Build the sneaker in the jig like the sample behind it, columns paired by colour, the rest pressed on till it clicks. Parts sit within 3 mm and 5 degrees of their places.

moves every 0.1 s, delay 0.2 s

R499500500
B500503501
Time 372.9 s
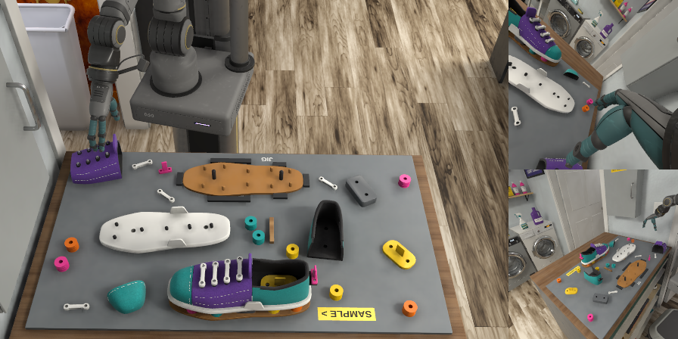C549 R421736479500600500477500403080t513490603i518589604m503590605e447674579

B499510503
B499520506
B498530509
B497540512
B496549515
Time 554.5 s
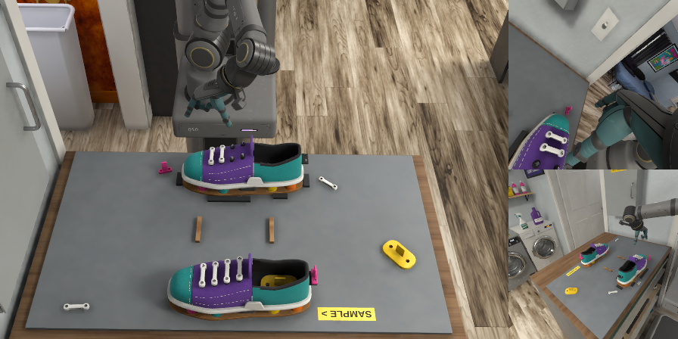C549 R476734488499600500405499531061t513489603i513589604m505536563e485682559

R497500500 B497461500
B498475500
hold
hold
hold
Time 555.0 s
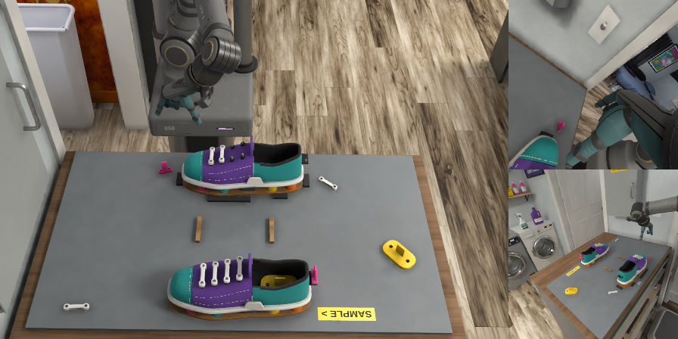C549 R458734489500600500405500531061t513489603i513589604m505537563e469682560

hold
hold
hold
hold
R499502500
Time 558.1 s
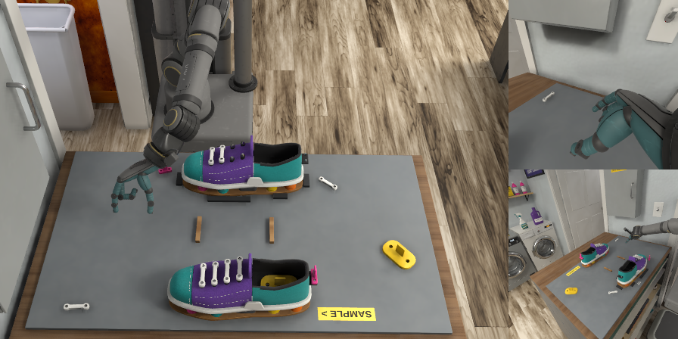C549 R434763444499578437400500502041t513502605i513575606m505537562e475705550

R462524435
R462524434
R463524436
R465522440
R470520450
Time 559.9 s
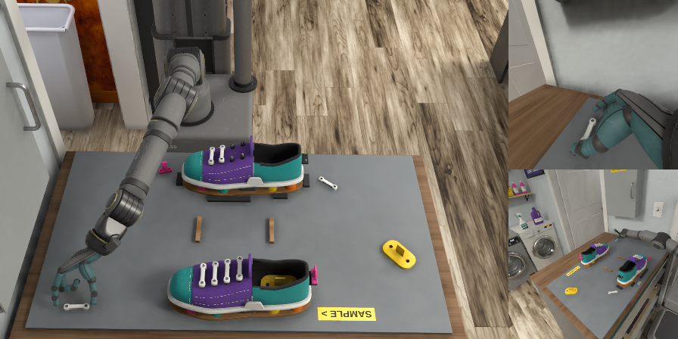C549 R409780399502570428400500497043t513501604i513577606m505537562e456739510

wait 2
R499507501
R499514501t500503500i500498500
R499514501t500505500i500496500
R500508500499500500500
R500502500t500504500i500496500
Rt500504500i500496500
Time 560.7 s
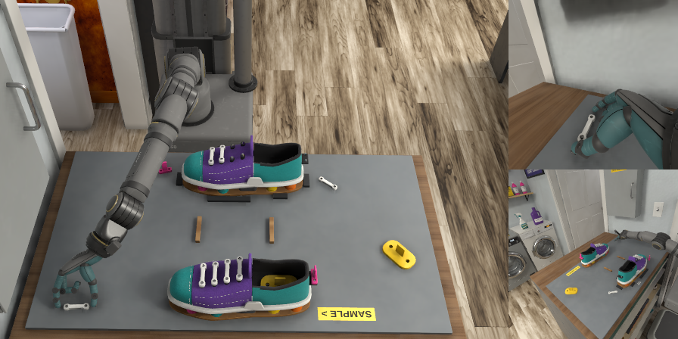C549 R409783400502570428400500497040t513503604i513576606m505537562e456740510

Ri500496500
Rt499504500i500496500
Rt499504500i500496500
Rt499500500i500501500
Rt500504500i500496500m500500499
Rt500508500i501492500m500500497
hold
R500498500t499509499i500491499m500500497
R502490501500499500500m500500497
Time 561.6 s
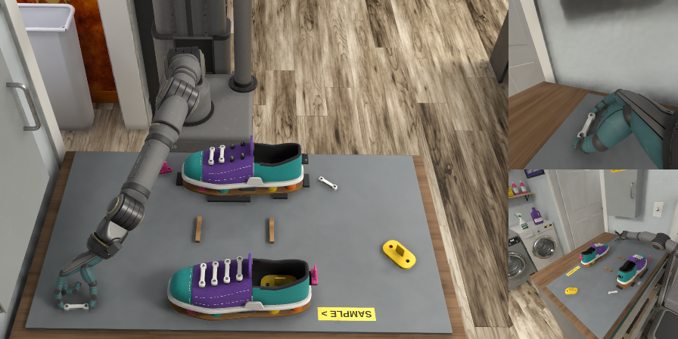C549 R409784399502569428400500497032t514508605i513570606m505537561e457740510

R507480503500497500500t500509499
R523474508500492500500m500500497
R540473515500486500500
R555474521500481500500
R563475527500477500500m500500498
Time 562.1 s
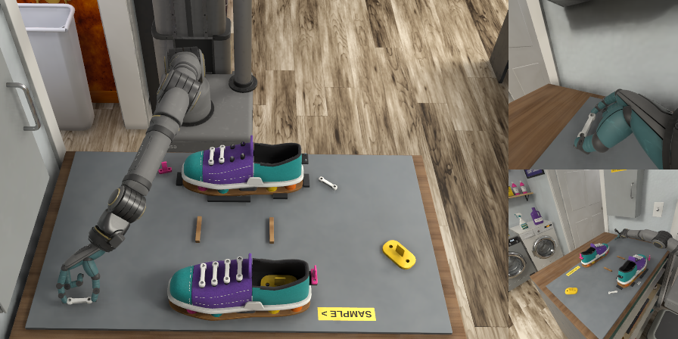C549 R413778401506569428400500492031t513509604i512569605m505537556e458735512

R565475531501475500500
R564475534501474500500
R562475537501474500500m500501498
R560474540500474500500
R558474543500473499500
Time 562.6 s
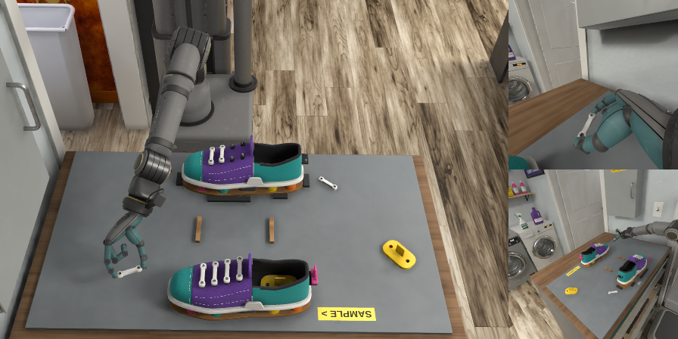C549 R440767413529569434409499459031t513509604i512569605m505537554e464715528

R555474546500473499500
R552473548501473500500
R549473550500474501500
R544474550501475501500
R540477550501476500500
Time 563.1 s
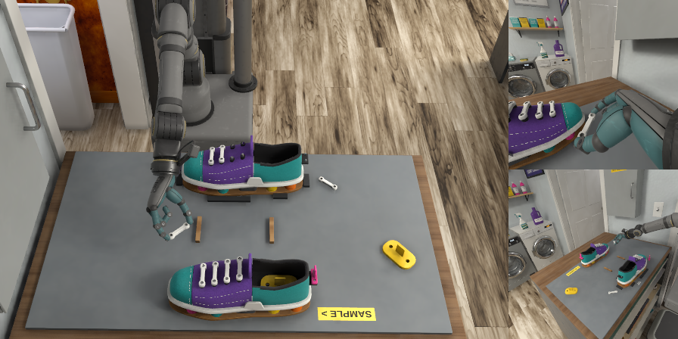C549 R464757432552569449430500429032t513509604i512569605m505538553e456702548

R538481551501476500500
R539485556500474499500
R537488561500472499500
R535491566500472498500
R530495566500473499500
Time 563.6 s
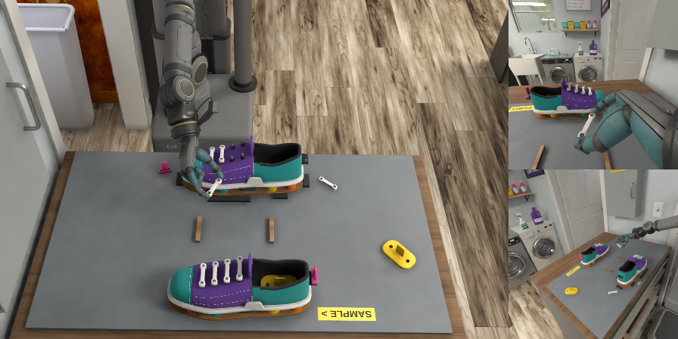C549 R481749455565570470458500409032t513509604i512569605m505538553e458698567

R526500564500475499500
R520505554500479499500
R514511541500484499500
R508512526500490499500
R503508513501494499500
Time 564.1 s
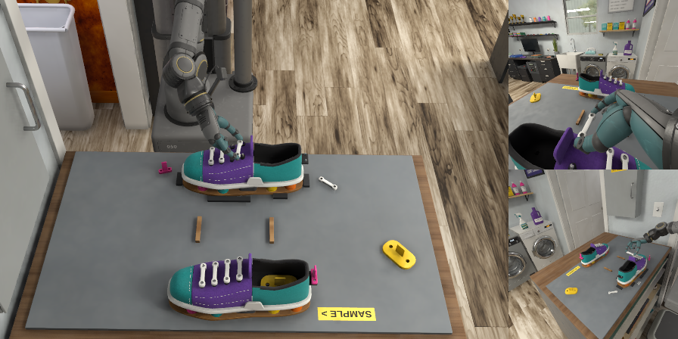C549 R493749482571570494492499400032t513509604i512569605m505538553e465700586

hold
hold
hold
R500500499500500500500
hold
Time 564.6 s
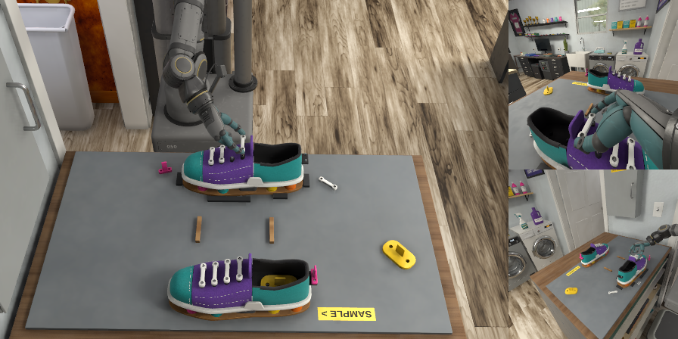C549 R495752487572569499499500400032t513509604i512569605m505538553e465701589

R500501499
R500502498499499500500
R500504498
R499507498
R499508499
R499508499
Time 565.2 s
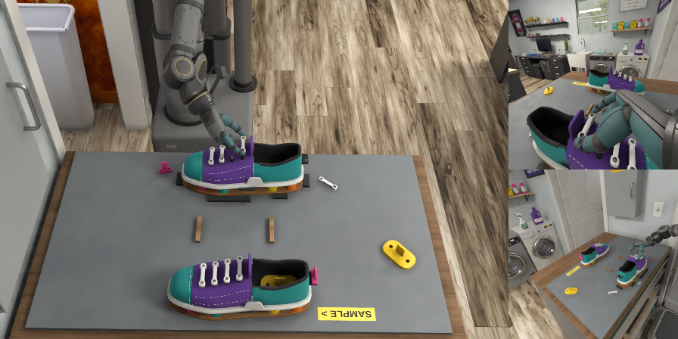C549 R495753487572569499500499400032t513509604i512569605m505538553e464701588

hold
R500503499
hold
hold
hold
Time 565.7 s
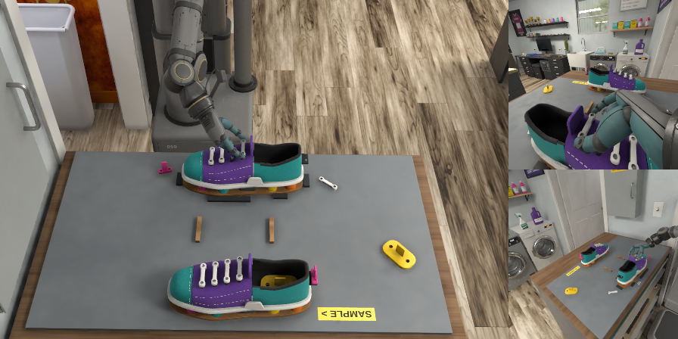C549 R495755487572569499500499400032t513509604i512569605m505538553e464700587

hold
Rt500506500i501494500
Rt500502500i500498500
Rt500499500i500501500
Rt500499500i500501500
Rt500498500i500502500
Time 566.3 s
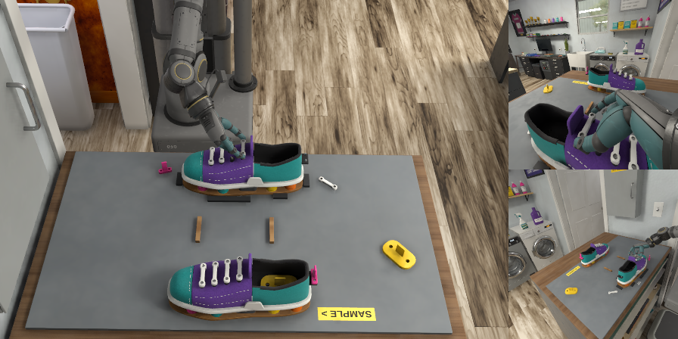C549 R495755487572569499500499400032t513508604i513569605m505538553e464700587

Rt500498500i500502500
Rt500495500i500505500m500500501
Rt500496500m500499505
Rm500498506
Rt500499500m500499506
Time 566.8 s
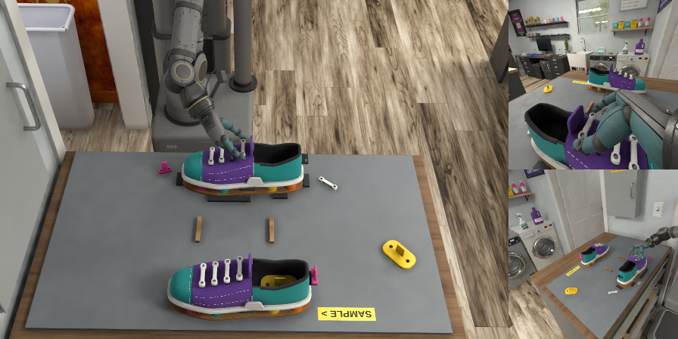C549 R495755487572569499500499400037t513505604i512573605m505538553e464700587

R499498499m500500505
R499487498500500504500
R500476496500500509500m500500503
R502471492500500519500
R503475489500500527500m500500501
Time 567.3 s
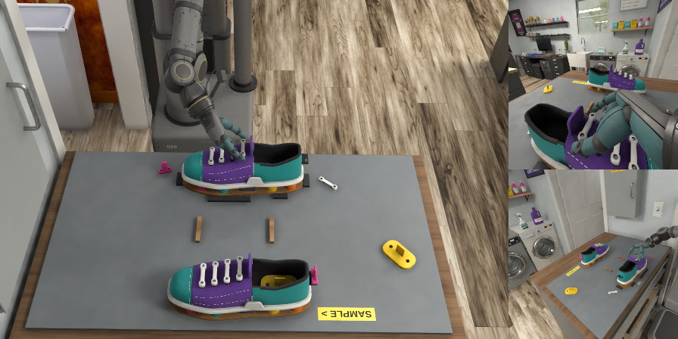C549 R495755487571570499500499400041t513503604i512576605m505536561e464700588

R504485486500500534500
R505494484500501537500
R505504484500501538500
R504510485500501536500e522502483
R503513488500500529500e520503485
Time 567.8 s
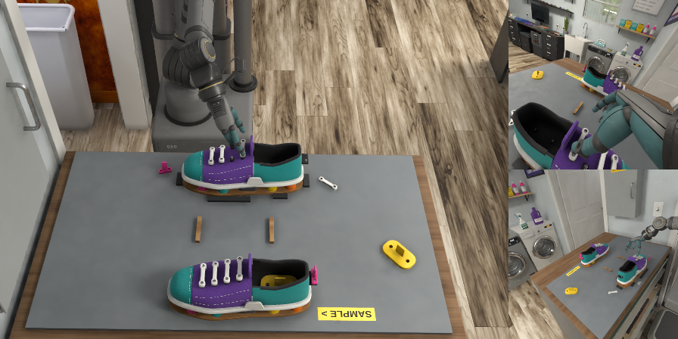C549 R495747483541591499501499400041t513503604i512576605m505536562e469701587

R502513491500500522500
R501514495500500513500
R500514497
R500513499
R499510499
